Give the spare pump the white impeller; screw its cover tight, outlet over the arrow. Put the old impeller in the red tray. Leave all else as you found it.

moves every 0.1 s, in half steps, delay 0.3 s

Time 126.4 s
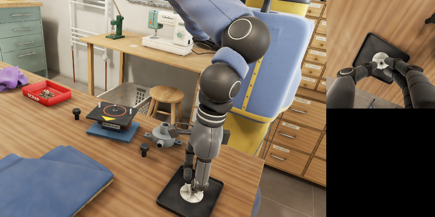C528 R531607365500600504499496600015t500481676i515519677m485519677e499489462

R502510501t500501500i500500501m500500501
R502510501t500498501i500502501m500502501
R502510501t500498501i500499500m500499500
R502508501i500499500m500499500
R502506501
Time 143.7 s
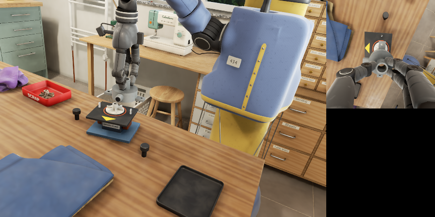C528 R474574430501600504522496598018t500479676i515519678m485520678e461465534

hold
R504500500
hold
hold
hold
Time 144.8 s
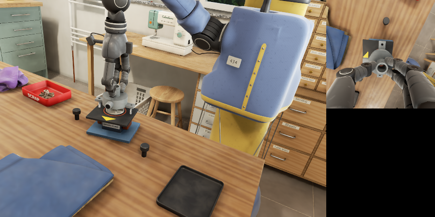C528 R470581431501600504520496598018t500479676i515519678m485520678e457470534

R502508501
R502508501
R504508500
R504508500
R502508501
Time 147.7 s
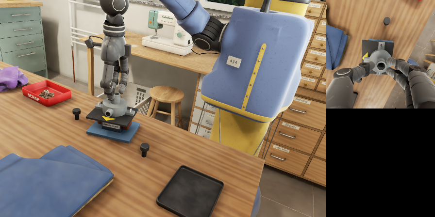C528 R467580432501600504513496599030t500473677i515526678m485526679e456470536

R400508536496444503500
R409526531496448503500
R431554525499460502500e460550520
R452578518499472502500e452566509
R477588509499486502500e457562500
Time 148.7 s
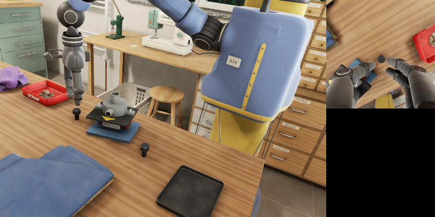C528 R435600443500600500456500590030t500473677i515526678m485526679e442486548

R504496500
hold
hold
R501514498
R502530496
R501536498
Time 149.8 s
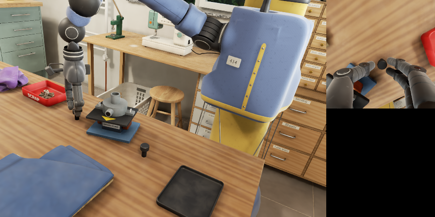C528 R435609442500600500456500590030t500473677i515526678m485526679e439491547

Rt500504500i500496500m500495500
Rt500505500i500495500m500494500
Rt500505500i500495500m500494500
Rt500505500i500495500m500494499
Rt500505500i500495500m500494499
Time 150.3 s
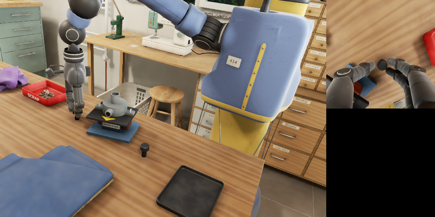C528 R435610442500600500456500590024t500476677i515523678m485523679e439492547

Rt500499500i500495500m500499500
Rt500504499i500497499m500497499
Rt500509496i500495497m500493497
R502494501t500512495i500494497m500492497
R502474501t500509497i500495498m500494498
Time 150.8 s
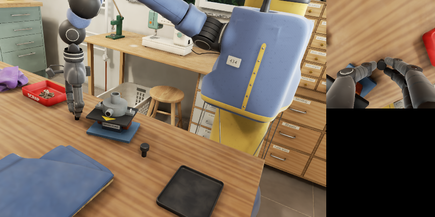C528 R435610442500600500456500590018t500478677i515519679m485519678e439492547

R503448499i500493498m500493498
R504418500e520464506
R504396500500498500500e526452507
R513386498500494500500t500509497e530448502
R524392492502490501500t500510496m500492497
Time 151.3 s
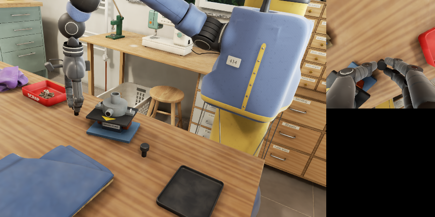C528 R435600442500600500456500590016t500480676i515519678m485518678e441487549

R556420480502476501500t500511496i500492497m500491497
R586452469502462501500i500491497
R595486466503458499500t500511496
R586508470501462498500e515490463
R555526481499476497500
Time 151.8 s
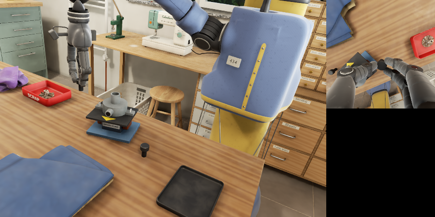C528 R446578438500600500441500581016t500481676i515519678m485518678e450475547

R523530494498490499500
R504522500
hold
hold
hold
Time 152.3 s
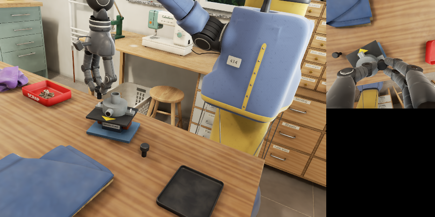C528 R457583434500600500427500568016t500481676i515519678m485518678e451474541

hold
hold
hold
R504502502
R506506501
R504508500
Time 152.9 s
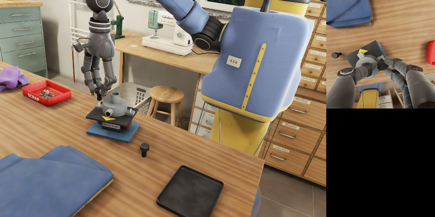C528 R458583434500600500427500568016t500481676i515519678m485518678e451475541

R504508502
R504508502
R502506501
R503506499
R503506499
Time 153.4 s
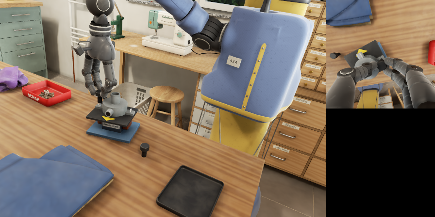C528 R458586434500600500427500568016t500481676i515519678m485518678e450476541

R504506500
hold
hold
R503502499500540500500
R503502499500580500500e488520496
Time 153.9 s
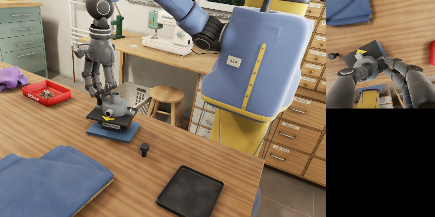C528 R458587434500600500427500568015t500481676i515519678m485519678e449477541

R500502500500600500500
R500502500500602500500
R502502501500600500500e484524496
R502502501500600500500
R502502501499602502500
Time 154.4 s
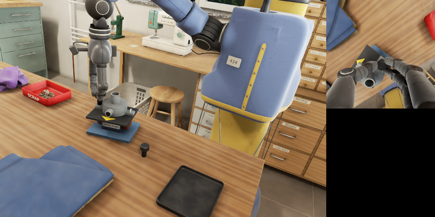C528 R457587434500600500482500598015t500481676i515519678m485519678e447481541

R502502501499602502500e488524498
R504502502500588500500
R504500500500552500500
hold
hold
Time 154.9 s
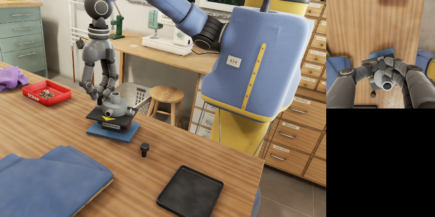C528 R457587434500600500565500576015t500481676i515519678m485518678e444485541

R502496501
hold
R504498500
hold
hold
R502496501
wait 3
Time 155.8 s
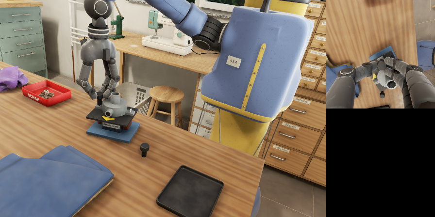C528 R456587434500600500570500571015t500481676i515519678m485518678e444486541

Rt500506498i500494498m500494498
Rt500501500i500499500m500499500
Rt500499500i500501500m500501500
Rt500498500i500503500m500503500
hold
Ri500501500m500501500
R504490500
R504472500e516472499
R504464500500502500500e527458501
R504472500m500501500
Rt500499500
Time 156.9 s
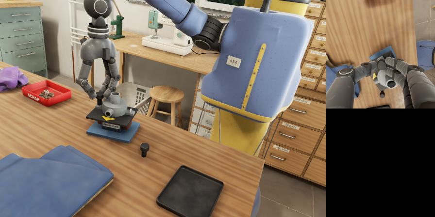C528 R456585434500600500570500571021t500478676i515522678m485521678e445483541

hold
hold
R504498502502458501500t500505500i500495500m500494500
R506496501502416501500t500505500e509486496
R507496499500400500500t500505500i500495500m500494500
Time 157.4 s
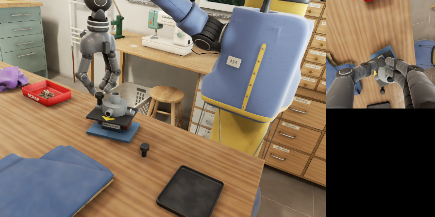C528 R456582434500600500571500570022t500477677i515522678m485522678e448480541

R504496500500400500500t500502499i500498499m500497499e513482498
R504498500501398498500t500506498i500495498m500495498
R506496501501398498500t500501500i500499500m500499500e514482498
R506498501500398500500
R504498502500398500500i500501501e513482500
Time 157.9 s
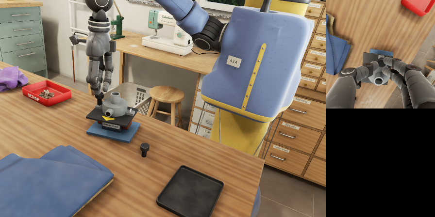C528 R457582434500600500503500600010t500483676i515516678m485515678e450476541

R504496502500400500500m500501500
R504496505500400500500e516480499
R504496505501398498500
R504498502501404498500
R504510502500440500500
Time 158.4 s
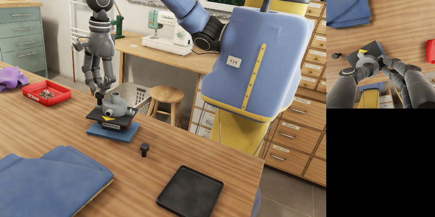C528 R458583434500600500417500555009t500484676i515516678m485515678e456469541

R504518502500484500500e484520496
R502514501500538500500e474532498
R501506498500578500500e474532498
R501500498499596502500
R502502496499600502500m500499500
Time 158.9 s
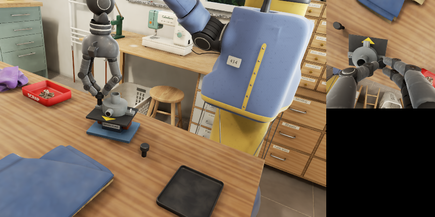C528 R458585434500600500403500523009t500484676i515516678m485516678e455469541

R501500498499602502500t500499501i500499500e481528497
R501500498500602500500
R501500498500602500500
R500502500499600502500e483524498
R500502500499600502500m500498500
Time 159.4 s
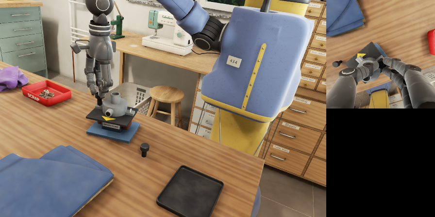C528 R457585434500600500457500590010t500483677i515515678m485516678e451475541

R502500501499602502500
R502500501500602500500e485526499
R502500501500600500500
R502502501499600502500e487522500
R502502501499602502500m500498499
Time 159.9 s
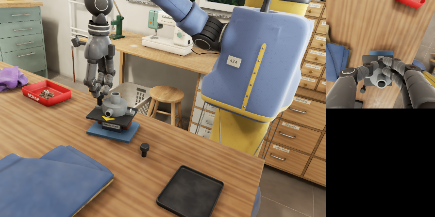C528 R457585434500600500545500590010t500483677i515515678m485516678e447481541

R502500501500600500500
R501500503500600500500t500501499m500498499e487522500
R504500502499600502500
R504500502499602502500e488520501
R504500502499600502500i500500501
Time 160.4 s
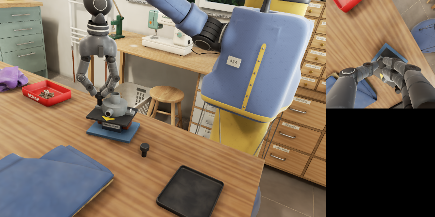C528 R456585434500600500598500521010t500483677i515515678m485516678e444485541

R504500502499596502500m500498500e495508502
R504500502500594500500e496504503
R504500502500592500500t500502500e496506503
R504502502499594502500e505492503
R504500502499596502500e505490503
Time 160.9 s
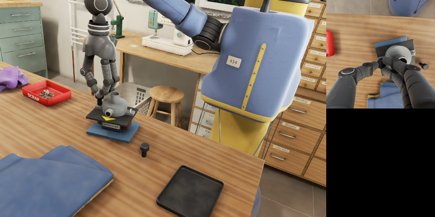C528 R457585435500600500578500438010t500482677i515514678m485515678e443487541

R505500503499598502500t500503499i500502500
R504502502500598500500e489518499
R504502500500596500500m500499499
R506500501499594502500e496506498
R506500501499594502500i500502501e506488501
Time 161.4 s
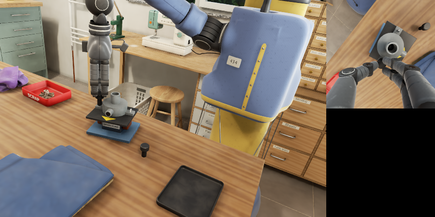C528 R457585435500600500504500400009t500483677i515515678m485515678e443487542

R504500500500594500500
R505500498500584500500
R503500499500558500500
R503496499500528500500
R504486502500498500500m500497500
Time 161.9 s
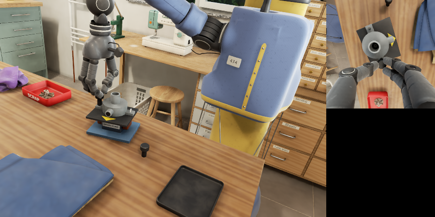C528 R458585435500600500430500429010t500484676i515515678m485516678e443487541

R502478501500470500500
R502482501500436500500i500499500
R502492501500412500500t500499501m500499500
R501498503500402500500m500501500e505490503
R499496502500402500500
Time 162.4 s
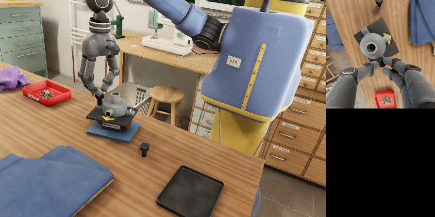C528 R457582435500600500439500421007t500485676i515516679m485514678e443487542

R501496503500402500500t500499500e508486502
R500498500501402498500m500501500
R500496500500402500500e508488497
R501496498500402500500
R501496498500400500500e511484497
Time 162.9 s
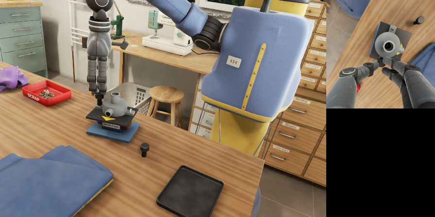C528 R457583435500600500515500401009t500484677i515515678m485515678e445484542

R501498498500402500500
R501496498500402500500e511484497
R503496499500402500500
R503496499500402500500e512484495
R503498499500402500500
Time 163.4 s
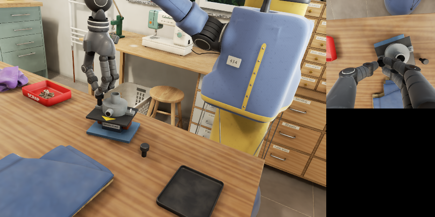C528 R456583435500600500591500459009t500483677i515515678m485515678e448478542

R501496498500400500500e514482494
R504498497500400500500
R505496498500400500500e517482493
R505496498500398500500
R504496500500398500500e519480494
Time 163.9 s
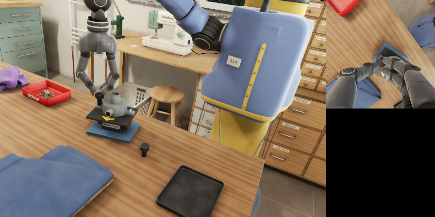C528 R456583434500600500589500547010t500483677i515515678m485515678e452473541

R504498500500398500500
R504496500500398500500
R504496500500398500500e519478494
R504498500500396500500
R505496503500398500500
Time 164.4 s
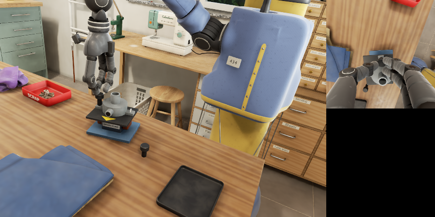C528 R457583434500600500515500599010t500483677i515515678m485515678e457467541

R505498503501398498500e523478494
R505496503501398498500
R505496503500396500500
R504496505500398500500e511488497
R503496504500406500500e501498498
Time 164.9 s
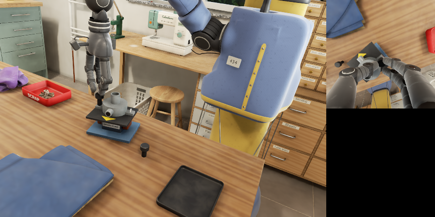C528 R458583434500600500429500570010t500483677i515515678m485515678e464460540

R502498501500438500500
R502498501
R502496501500496500500
hold
hold
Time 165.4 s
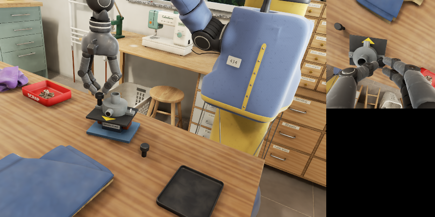C528 R458583434500600500401500513010t500483677i515515678m485515678e466457540

R504508500e481518497
R504518500500508500500e465536498
R503516499500542500500e445558501
R501506498499580502500e450558501
R501500498499600502500
R503500499500604500500i500501500
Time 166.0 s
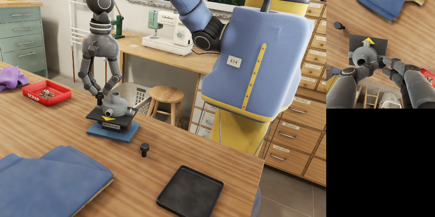C528 R458585434500600500402500518010t500483677i515515678m485515678e460463540

R501502498500604500500t500501500e478528495
R501502498500604500500
R503500499499604502500
R500502500499602502500e481528497
R500500500500602500500t500501499m500499500
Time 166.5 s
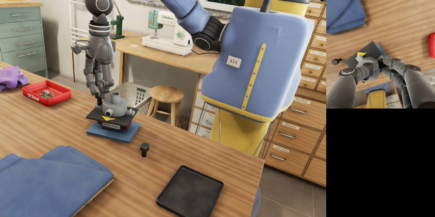C528 R457585434500600500453500588010t500483677i515515678m485516678e453472541

R502500501500600500500m500498500
R502502501500600500500e483526498
R502500501499600502500
R502500501499600502500
R501500503500600500500t500502500i500499500e485524499
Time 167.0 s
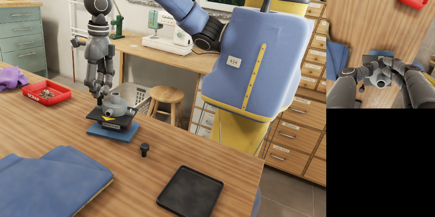C528 R457585434500600500541500591010t500483676i515516678m485516678e449478541

R501500503500600500500m500498500
R504500502499600502500
R504502502499600502500e488520498
R504502502500600500500
R504502502500600500500
